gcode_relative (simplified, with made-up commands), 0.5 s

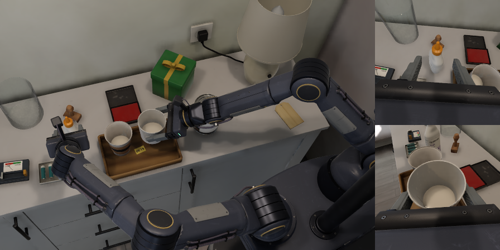R 490 340 121, 41 76 -50, 88 -47 0, 87. L 545 588 189, 76 -14 -63, -18 -98 0, 62. Camera -139 590 1311, 42 -26 -87, -45 -89 5

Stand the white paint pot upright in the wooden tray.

T1 G91 G1 X-28.5 Y0.6 Z-41.8 A0.0 B0.0 C-1.3 S81.3
T2 G91 G1 X0.4 Y-0.4 Z0.0
